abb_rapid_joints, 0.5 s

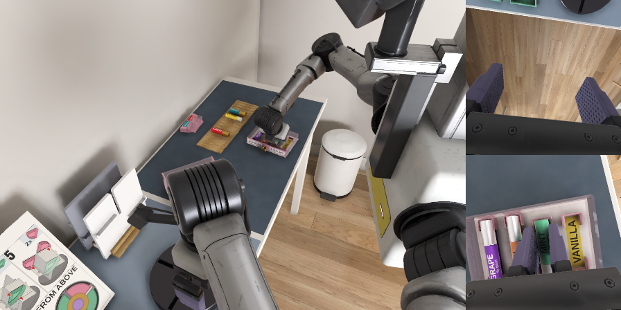R joints 74 72 -105 125 61 -105 -10, 322 -437 29, -22 -55 -81, -93 37 0, 17. L joints 122 63 -94 119 -66 103 40, 401 299 364, 2 0 -100, -32 -95 -1, 94. Torso joints 367. Base. Camera 322 538 834, 13 -72 -68, -99 -16 -1
T_ROB_R: MoveAbsJ [74.2,71.8,-105.2,125.1,61.3,-104.7,-9.6], vmax, fine, tool0;
T_ROB_R: g_MoveTo 16.7;
T_ROB_L: MoveAbsJ [121.7,62.6,-94.3,118.9,-66.2,103.0,40.1], vmax, fine, tool0;
T_ROB_L: g_MoveTo 94.0;
Set_torso [367.3];
Set_base [0.0,0.0,0.0];

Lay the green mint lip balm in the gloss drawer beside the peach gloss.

T_ROB_R: MoveAbsJ [74.0,71.7,-105.2,125.0,61.2,-104.4,-9.6], vmax, fine, tool0;
T_ROB_R: g_MoveTo 31.7;
